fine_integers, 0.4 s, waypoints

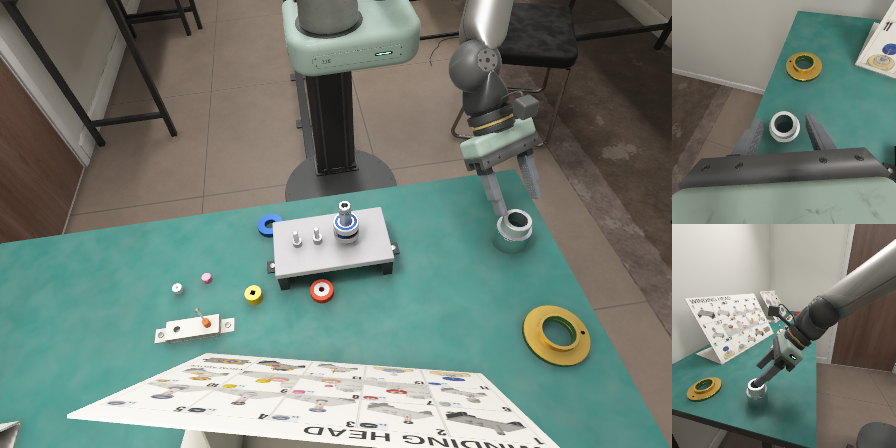R 648 227 101, 66 23 -72, 34 -94 0, 61. Base. Camera 1053 -98 643, -61 4 -80, 14 99 -6
64824,22684,10062,-27566,-4816,-11190,6076,0,0,0

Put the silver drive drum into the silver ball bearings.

65939,23252,6208,-27537,-4831,-11209,6076,3,12,1
